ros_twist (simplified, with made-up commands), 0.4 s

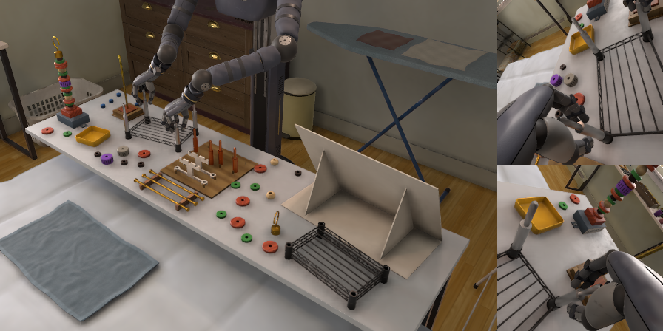R 552 -121 99, -1 0 -100, 57 -82 0, 20, tips 15 29 124, 24 64 125, 6 65 125, -10 41 60, -22 40 54. L 625 133 99, 0 1 -100, -61 79 1, 20, tips 15 -29 124, 24 -64 125, 7 -65 126, -10 -42 56, -22 -42 51. Base. Camera 1665 1278 982, -65 -51 -57, -62 79 0

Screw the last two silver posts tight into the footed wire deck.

right_twist: {linear: {x: -0.001, y: 0.000, z: 0.000}, angular: {x: 0.00, y: -0.01, z: 1.53}}
right_gripper: {position: 0.022}
right_thumb: {thumb_x: 0.000, thumb_y: -0.003, thumb_z: 0.000}
right_index: {index_x: 0.000, index_y: 0.000, index_z: 0.000}
right_middle: {middle_x: 0.000, middle_y: 0.000, middle_z: 0.000}
right_ring: {ring_x: 0.000, ring_y: -0.001, ring_z: 0.011}
right_little: {little_x: 0.000, little_y: 0.002, little_z: 0.005}
left_twist: {linear: {x: 0.000, y: -0.002, z: 0.001}, angular: {x: 0.00, y: 0.00, z: 1.50}}
left_gripper: {position: 0.022}
left_thumb: {thumb_x: 0.000, thumb_y: 0.000, thumb_z: 0.000}
left_index: {index_x: 0.001, index_y: -0.003, index_z: 0.000}
left_middle: {middle_x: 0.000, middle_y: 0.000, middle_z: 0.000}
left_ring: {ring_x: 0.000, ring_y: 0.003, ring_z: 0.015}
left_little: {little_x: 0.002, little_y: 0.004, little_z: 0.012}
cmd_vel: {linear: {x: 0.000, y: 0.000}, angular: {z: 0.000}}
